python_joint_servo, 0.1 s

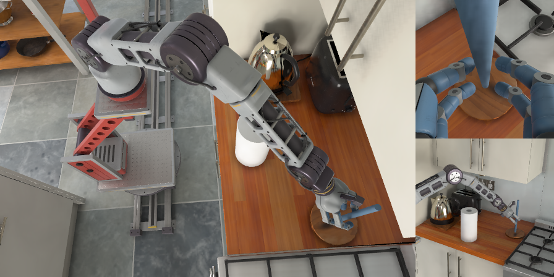R joints 39 59 72 3 5 87, 840 -540 127, 54 -43 -72, -62 -78 0, 23, tips 18 -19 147, 18 21 146, -18 21 146, -18 -21 146. Torso joints 580. Camera 489 -616 924, -3 41 -91, 99 -8 -7
arm.servo_j([0.675, 1.025, 1.265, 0.058, 0.090, 1.511])
arm.gripper.move(0.023)
arm.move_thumb(0.018, -0.019, 0.147)
arm.move_index(0.018, 0.021, 0.146)
arm.move_middle(-0.018, 0.021, 0.146)
arm.move_ring(-0.018, -0.021, 0.146)
torso.move(0.580)

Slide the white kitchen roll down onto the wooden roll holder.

arm.servo_j([0.675, 1.076, 1.225, 0.067, 0.082, 1.502])
arm.gripper.move(0.009)
arm.move_thumb(0.018, -0.013, 0.147)
arm.move_index(0.018, 0.013, 0.146)
arm.move_middle(-0.018, 0.013, 0.146)
arm.move_ring(-0.018, -0.013, 0.146)
